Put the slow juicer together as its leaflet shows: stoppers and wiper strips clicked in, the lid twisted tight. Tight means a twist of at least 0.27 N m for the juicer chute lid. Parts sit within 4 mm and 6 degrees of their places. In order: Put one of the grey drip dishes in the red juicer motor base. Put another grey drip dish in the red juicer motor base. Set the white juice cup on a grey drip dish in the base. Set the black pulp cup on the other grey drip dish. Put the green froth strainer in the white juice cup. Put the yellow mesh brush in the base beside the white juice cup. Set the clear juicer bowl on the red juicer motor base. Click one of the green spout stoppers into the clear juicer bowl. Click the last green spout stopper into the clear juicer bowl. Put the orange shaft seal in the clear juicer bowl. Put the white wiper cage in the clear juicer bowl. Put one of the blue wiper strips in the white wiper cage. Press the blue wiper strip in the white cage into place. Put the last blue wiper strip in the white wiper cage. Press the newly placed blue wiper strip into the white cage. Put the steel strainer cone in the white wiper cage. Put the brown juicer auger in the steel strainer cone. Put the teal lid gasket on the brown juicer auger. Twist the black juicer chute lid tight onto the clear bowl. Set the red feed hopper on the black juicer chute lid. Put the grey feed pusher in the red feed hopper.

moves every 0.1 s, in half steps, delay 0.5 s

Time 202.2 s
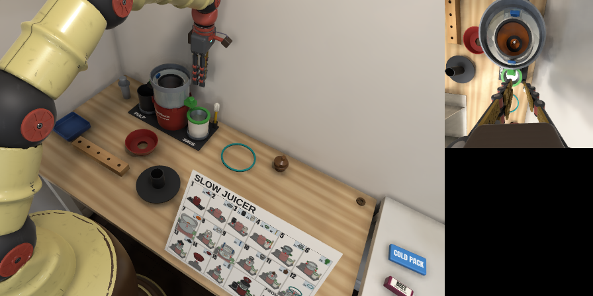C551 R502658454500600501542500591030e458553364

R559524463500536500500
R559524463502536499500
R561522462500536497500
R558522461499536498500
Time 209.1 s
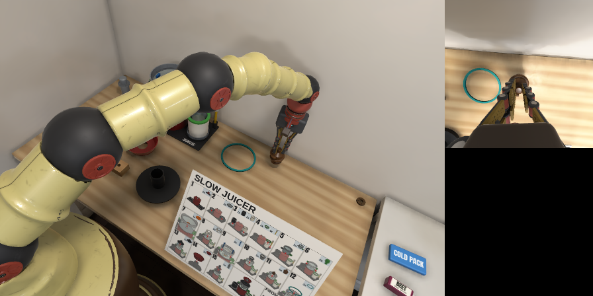C551 R571692413501600500593500464014e495576352

R417438539500468500500
R416438540500466500500
R416436540498466501500
R417436539500468503500
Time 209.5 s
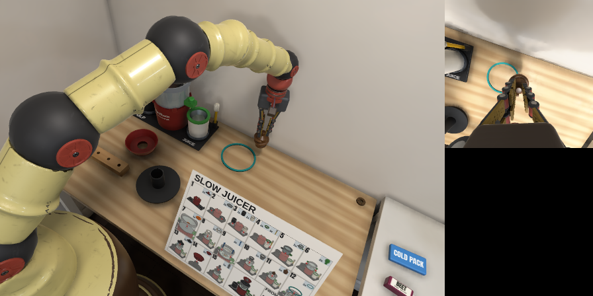C551 R551678423500600500600500492014e483564354

R417438539501468502500
R417440539501468502500
R417438539500468500500
R417438539500466500500
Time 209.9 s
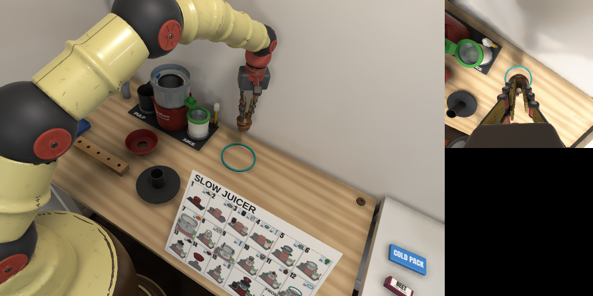C551 R533665432501600500599499517014e472554356

R417442539500466500500
R418446541501466502500
R418454541500466503500
R416466540500466503500
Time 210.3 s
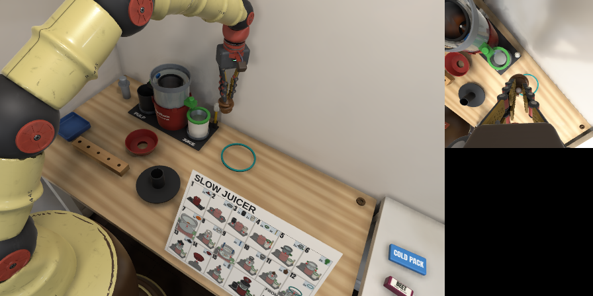C551 R517654440501600501593499538014e461547357

R411482541501466502500
R410490542503466500500
R417496539500466500500
R428496534500468500500
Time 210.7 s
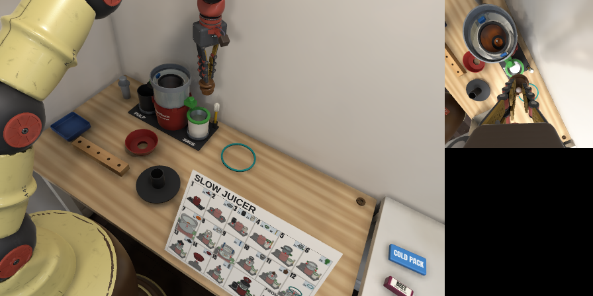C551 R499643449501600501580499560014e452543358

R450498523501476502500
R469498512501486502500
R483498504501494502500
R491498501
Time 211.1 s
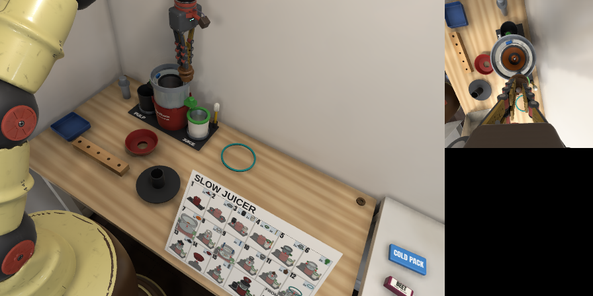C551 R478640460501600500559499581014e444543363

hold
R500498497
hold
hold
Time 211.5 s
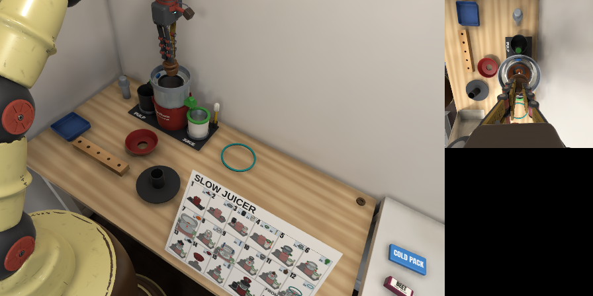C551 R470640464500600500548500587014e440544365

hold
hold
R502496496
R505496494
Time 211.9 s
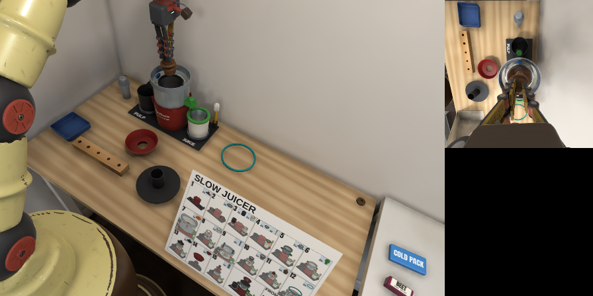C551 R469641464500600501548499588014e440545365

hold
hold
hold
hold
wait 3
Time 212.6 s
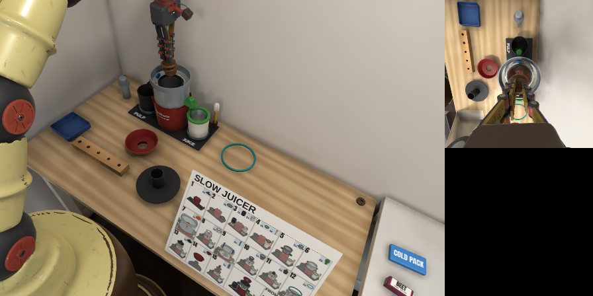C551 R469641464500600501548499588014e440544365

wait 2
R502510499501500502500
R504526499502500503500
R504540499
R503542498
R500548497
R499550496
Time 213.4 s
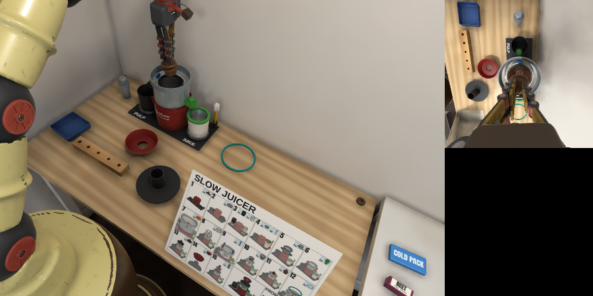C551 R469641464500600501548499588014e441545365

R499542496
R500530497
R502518496
R501512494
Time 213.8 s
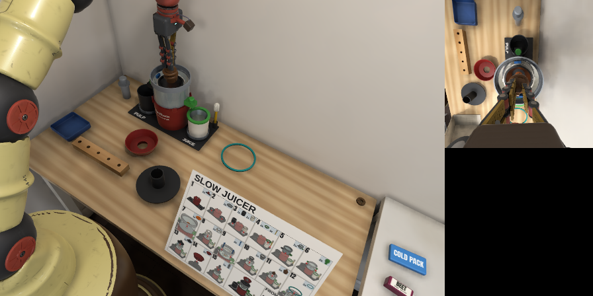C551 R470652464499600501548499587014e442548367

R499508496
R500508497
R500508497
R500506497
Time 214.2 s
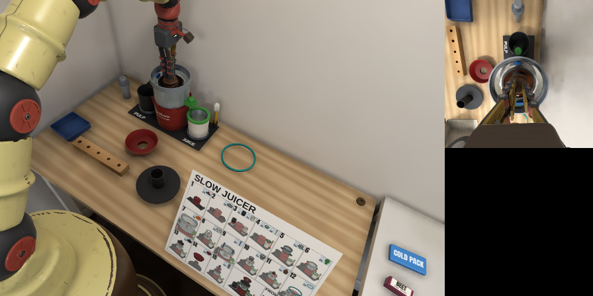C551 R470660464499600501548499588014e442551369

hold
hold
hold
R502504496
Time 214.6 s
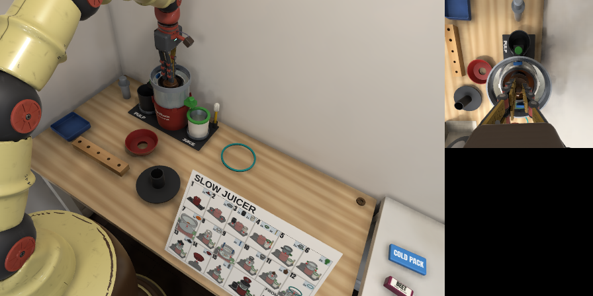C551 R470663464499600501548499588014e443552370

R502512496
R500512497
R500506497500500500510
hold
hold
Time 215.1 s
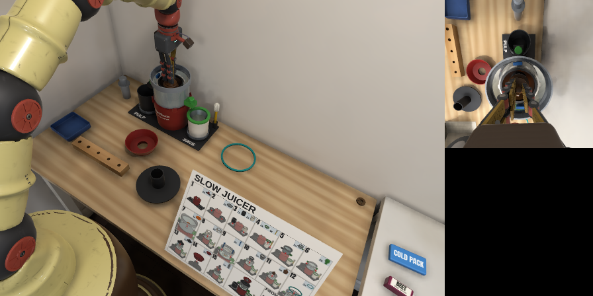C551 R470665464499600502548499588014e443553370

hold
hold
hold
R500492497
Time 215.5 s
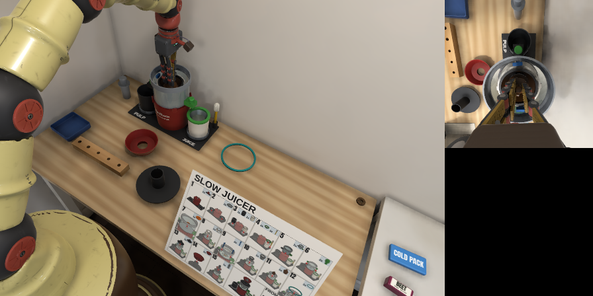C551 R470666464499600502548499588015e443554371

R500476497
R502456496
R507430495
R516418491500500500497
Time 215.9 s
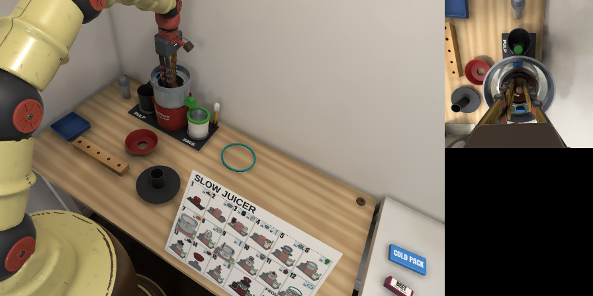C551 R470667464499600501548499588024e443554371

R549442480
R582482467
R597510461498500501500
R597522461
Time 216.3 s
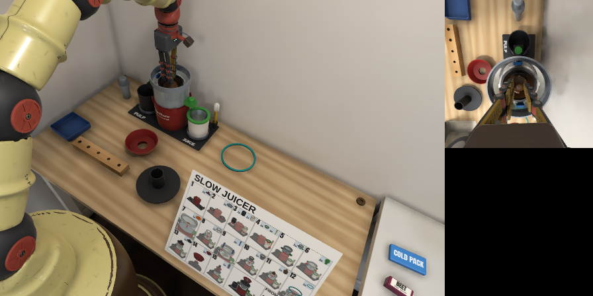C551 R470658464499600502548499588024e442550369

R590534461
R584544463
R579556466
R573564468
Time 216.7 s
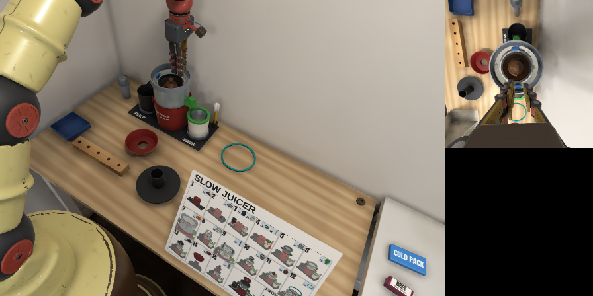C551 R485652458499600501548499588021e449548365

R570572470499500498500
R570570470
R570572470500500497500
R567570470
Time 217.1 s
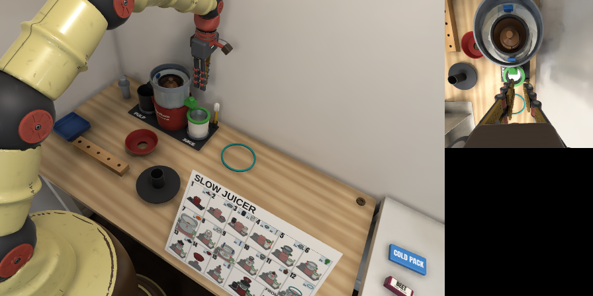C551 R504662451498600501548500588021e459553364

R567570470
R568570472
R568572472
R568570472
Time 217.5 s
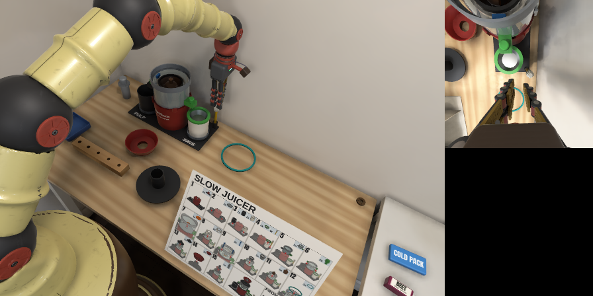C551 R520679445499600500548501588021e469563365

R562566473
R554562476500500497500
R539550482
R522536489
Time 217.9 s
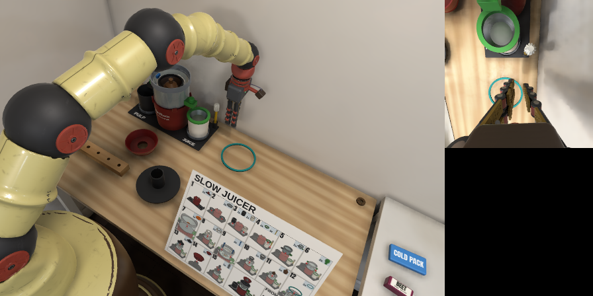C551 R535695439499600500548501588021e479575366

R508518494
R500508497
R497502500
hold
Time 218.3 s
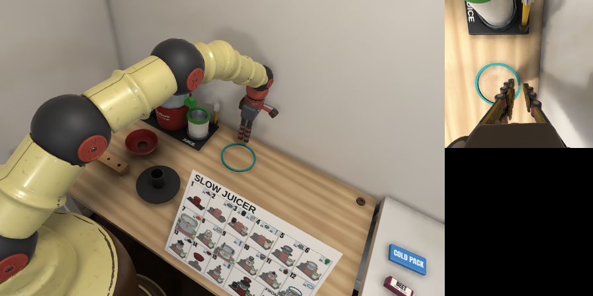C551 R547709434499600500548501588021e487587366

hold
hold
hold
hold
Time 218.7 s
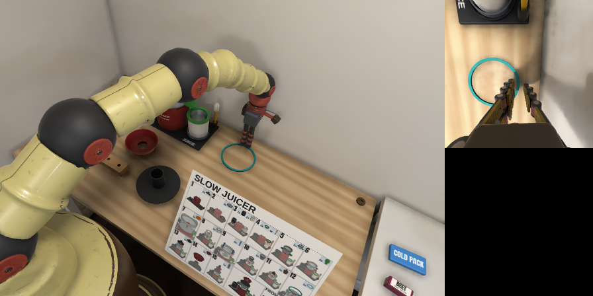C551 R549713434500600500548500588021e488590366

R494494499
R493494500
hold
hold
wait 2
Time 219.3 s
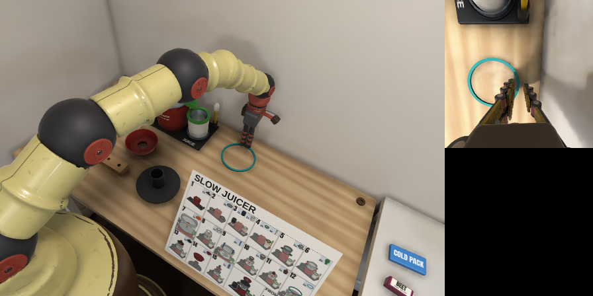C551 R549713434500600500548500588021e488590366

hold
hold
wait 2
R495508496
R492520496
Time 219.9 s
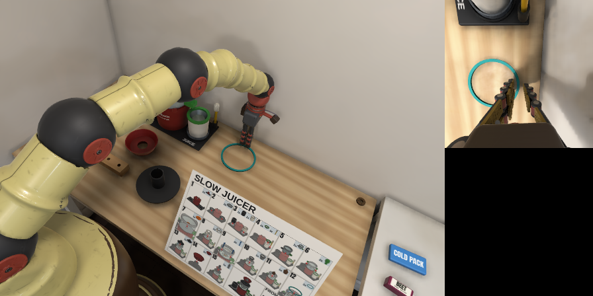C551 R548713434500600500548500588021e488590366

R492524496
R494518499
R496512498
R496506498
R498502497
R498502497500500500479
hold
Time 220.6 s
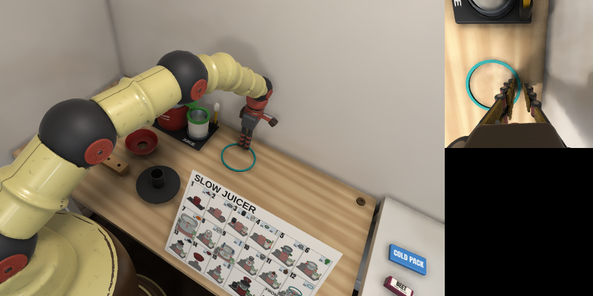C551 R547717434500600500548500588021e488592367

hold
hold
hold
hold
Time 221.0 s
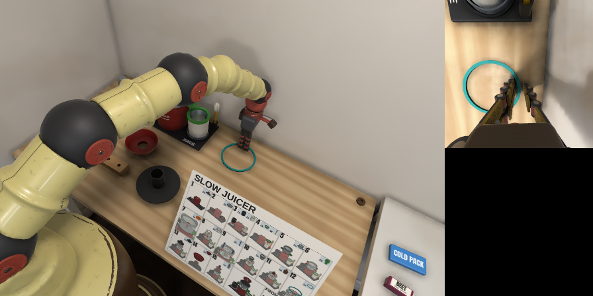C551 R547718434500600500548500588021e488593367

hold
hold
hold
hold
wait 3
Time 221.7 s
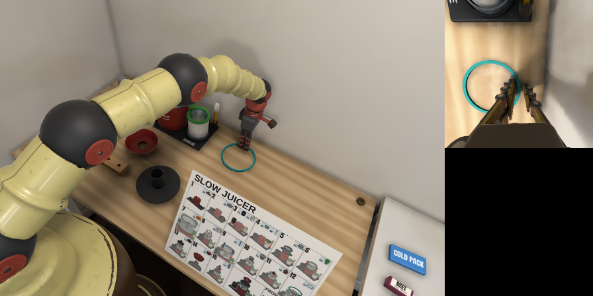C551 R547719434500600500548500588014e488593367

hold
R492480499
R487456502
R473426514
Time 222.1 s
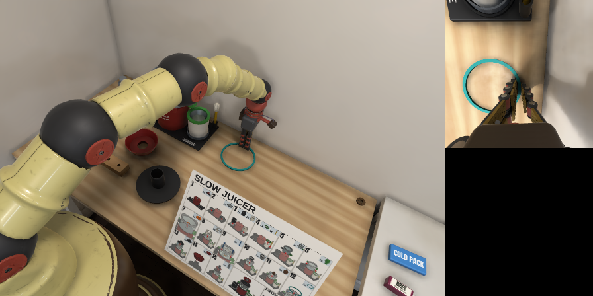C551 R547719434500600500548500588009e488593367

R458410524
R449406531
R444406535
R444406535
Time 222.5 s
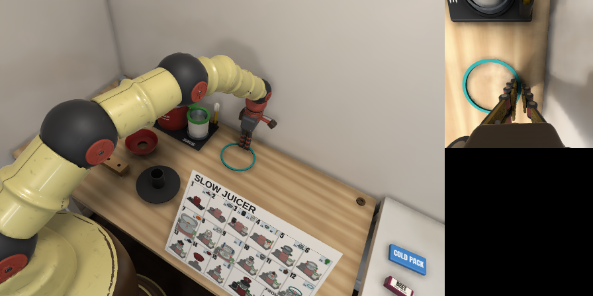C551 R547717434500600500548500588009e487590366

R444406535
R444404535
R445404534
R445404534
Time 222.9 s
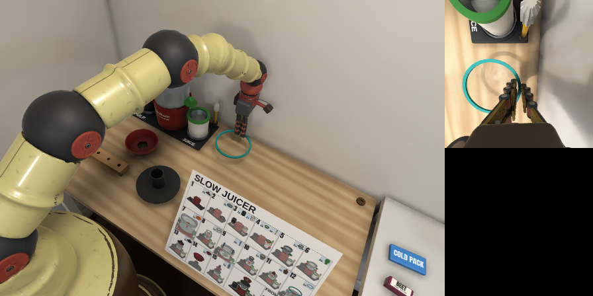C551 R536696440500600501548499588009e479576367

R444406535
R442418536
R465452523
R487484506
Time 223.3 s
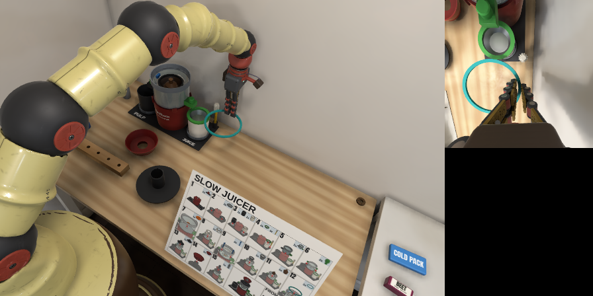C551 R526679447500600501548499588009e470565367

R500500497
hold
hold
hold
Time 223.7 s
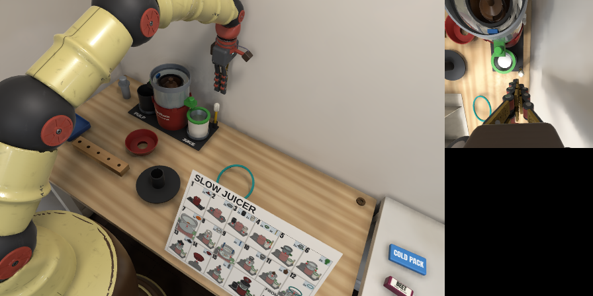C551 R514661455500600501548499588000e464559367

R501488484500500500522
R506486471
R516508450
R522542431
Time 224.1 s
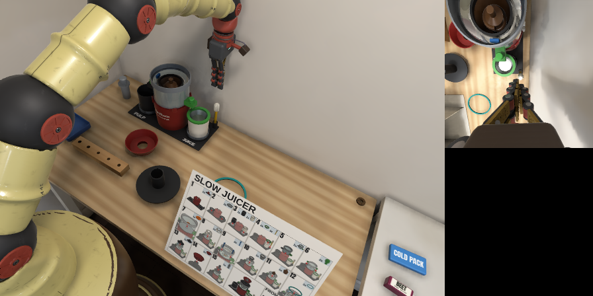C551 R514661455500600500548500588000e464559367

R524560419
R526560418
R524560419
R523562418
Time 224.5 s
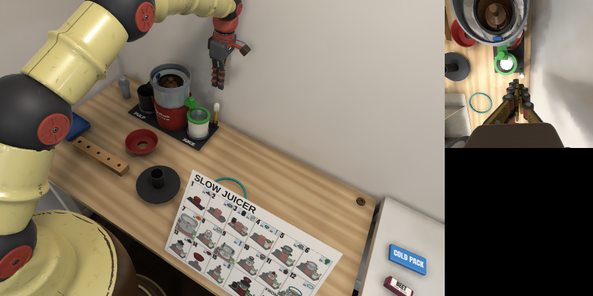C551 R515660451500600500548500588000e464556364

R523562418
R523562418
R524560419
R523562418
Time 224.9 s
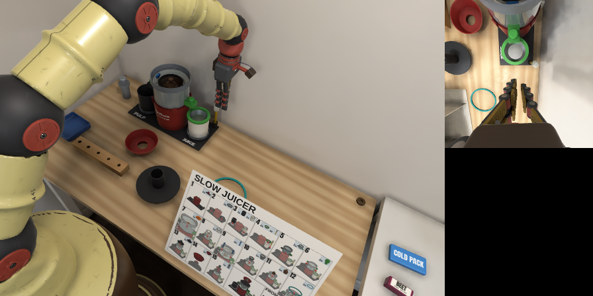C551 R521675432499600500548500588022e468554357

R524562419
R522562421
R520558425
R519554433
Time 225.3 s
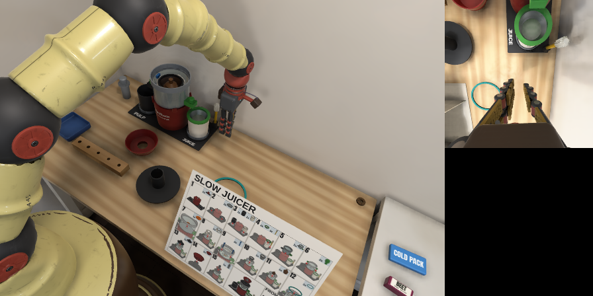C551 R527689415499600500548500588022e473555352

R511544450
R505532469
R501520484
R500512493
